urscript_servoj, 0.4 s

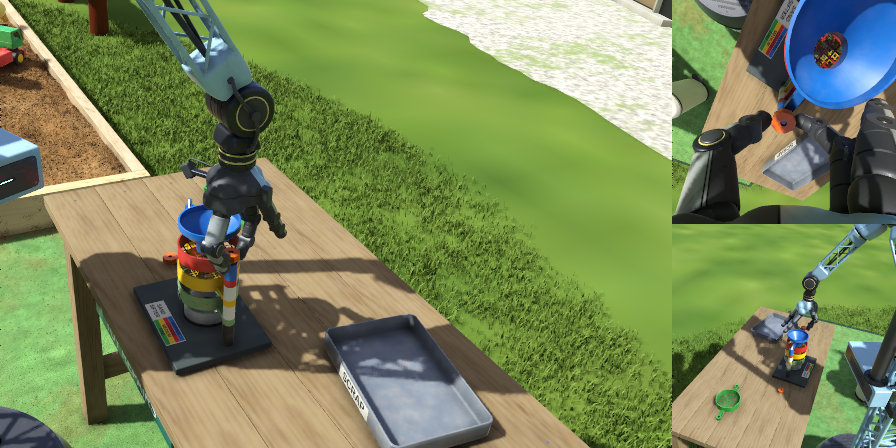R joints -15 34 31 119 -30 35 -29, 487 362 981, 0 0 -100, -11 99 0, 29, tips 0 -29 175, 30 111 168, 0 23 177, -30 111 168. Torso joints 585. Base. Camera 1096 -392 1652, -41 75 -52, 83 54 12
servoj([-0.2650, 0.5943, 0.5353, 2.0807, -0.5321, 0.6023, -0.5077])
rq_move(206)
set_thumb([0.000, -0.029, 0.175])
set_index([0.030, 0.111, 0.168])
set_middle([0.000, 0.023, 0.177])
set_ring([-0.030, 0.111, 0.168])
set_torso([0.585])
set_base([0.000, 0.000, 0.0000])

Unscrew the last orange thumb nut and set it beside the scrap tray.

servoj([-0.2887, 0.5849, 0.5048, 2.0814, -0.4997, 0.5957, -0.4147])
rq_move(201)
set_thumb([0.000, -0.031, 0.175])
set_index([0.030, 0.113, 0.167])
set_middle([0.000, 0.025, 0.176])
set_ring([-0.030, 0.113, 0.167])
set_base([0.000, 0.000, 0.0005])
